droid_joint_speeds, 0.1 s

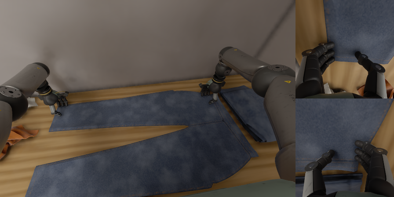R joints 82 37 -104 34 -73 11 89, 633 -488 800, 0 0 -100, 100 0 0, 52, tips 0 -36 145, 23 34 147, 0 34 147, -23 34 147. L joints 83 20 -139 20 -59 44 106, 683 438 799, 0 0 -100, -100 0 0, 53, tips 0 36 145, 23 -34 146, 0 -34 146, -23 -34 146. Torso joints 719. Base. Head -9 49. Camera 132 -13 1443, 65 -10 -75, -15 -99 0

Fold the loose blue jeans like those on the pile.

[-0.02, -0.02, -0.01, -0.03, 0.02, 0.01, -0.01, 0.65, 0.000, 0.020, 0.000, 0.000, -0.020, 0.000, 0.000, -0.020, 0.000, 0.000, -0.020, 0.000, 0.00, 0.00, -0.01, 0.00, 0.01, 0.01, 0.01, 0.64, 0.000, -0.021, 0.000, 0.000, 0.028, 0.001, 0.000, 0.018, 0.001, 0.000, 0.030, 0.003, 0.000, 0.000, 0.000, 0.00, 0.00, 0.00]
